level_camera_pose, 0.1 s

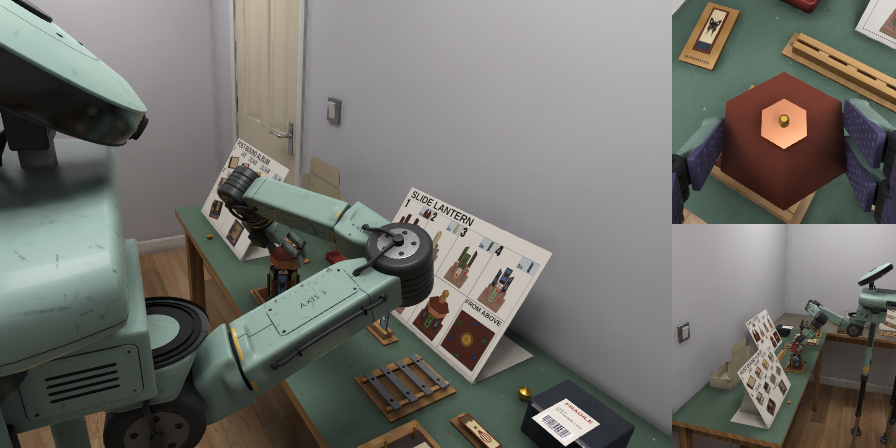R -88 471 920, 30 79 53, 87 -1 -49, 75. Base. Camera 1438, 2 39 92, 100 -6 0
R478618480530579553587499451075 B500500500

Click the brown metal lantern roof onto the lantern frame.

R476620482530579554587500451064
